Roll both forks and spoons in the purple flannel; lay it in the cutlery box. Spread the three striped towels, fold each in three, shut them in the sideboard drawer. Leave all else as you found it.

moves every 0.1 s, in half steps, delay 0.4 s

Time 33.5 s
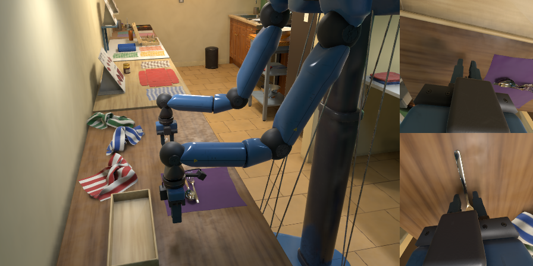C525 R460685600500600500402500481030e539622594 L478676461500600500481500598018e557619478

R500500500500498500496
hold
R500500500500500500500
hold
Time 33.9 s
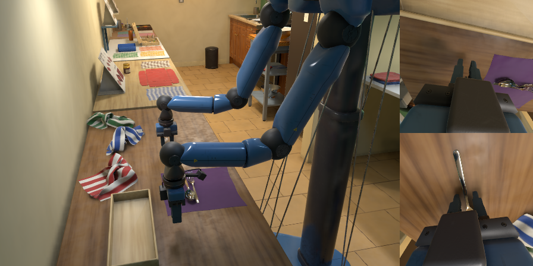C525 R460687600500600500402500481030e539621594 L478676461500600500481500598018e557619478

hold
R502498501500500500496
hold
R500500500500500500496
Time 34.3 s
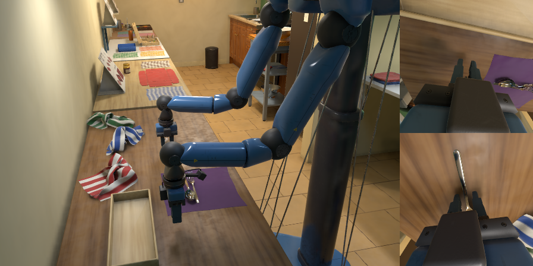C525 R460687600500600500402500480026e539621594 L478676461500600500481500598018e557619478

hold
R500498500500500500496
hold
R500500500500500500496
